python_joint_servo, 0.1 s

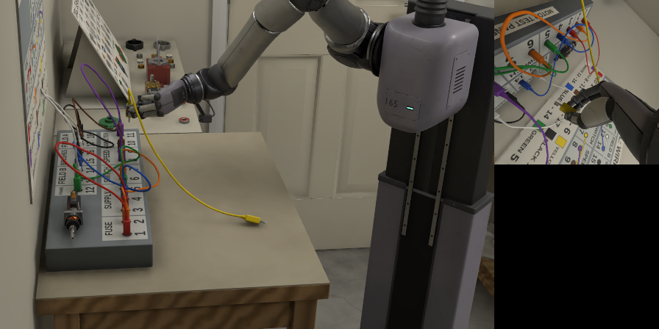R joints 128 -8 -41 127 -7 71 -44, 489 -422 1068, 48 -85 -22, 87 49 2, 7, tips 12 29 104, 20 48 106, 5 50 105, -9 36 47. Torso joints 816. Base. Camera 1588 753 1700, -71 -56 -42, -64 77 5
arm.servo_j([2.242, -0.140, -0.718, 2.211, -0.115, 1.231, -0.771])
arm.gripper.move(0.007)
arm.move_thumb(0.012, 0.029, 0.104)
arm.move_index(0.020, 0.048, 0.106)
arm.move_middle(0.005, 0.050, 0.105)
arm.move_ring(-0.009, 0.036, 0.047)
torso.move(0.816)
base.move(0.000, 0.000, 0.000)

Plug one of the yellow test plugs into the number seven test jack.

arm.servo_j([2.061, -0.067, -0.631, 2.077, 0.043, 1.290, -0.811])
arm.gripper.move(0.000)
arm.move_thumb(0.016, 0.053, 0.094)
arm.move_index(0.018, 0.036, 0.101)
arm.move_middle(0.005, 0.040, 0.101)
